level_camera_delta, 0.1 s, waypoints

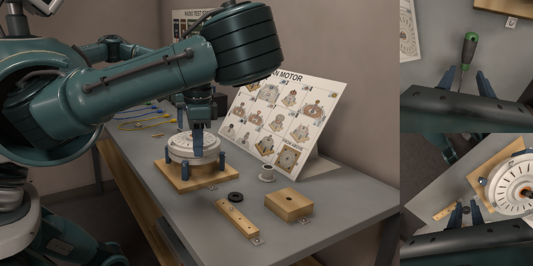R -6 301 669, 0 100 1, -11 -1 99, 20. L -43 368 1040, -1 100 1, -91 -1 -41, 48. Base. Camera 436, 0 36 93, 100 0 0

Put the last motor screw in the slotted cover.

R539542446499531500500 L501500500 B500500500
